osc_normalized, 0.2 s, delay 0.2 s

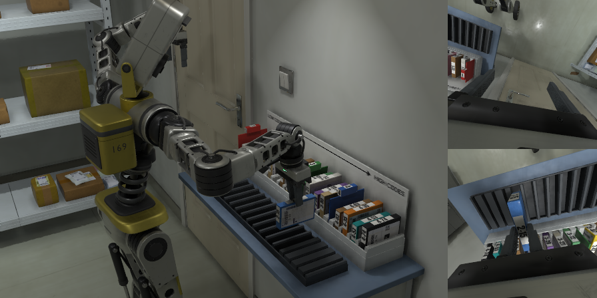R 297 -450 174, 14 -2 -99, 12 99 0, 20. L 380 360 396, 0 0 -100, 0 100 0, 110. Base. Camera -590 -1447 941, 50 76 -41, 83 -56 -3

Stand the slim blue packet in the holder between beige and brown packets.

[0.066, 0.260, 0.067, 0.000, 0.000, 0.000, 1.00, 0.000, 0.000, 0.000, 0.000, 0.000, 0.000, -1.00, 0.000, 0.000, 0.000]
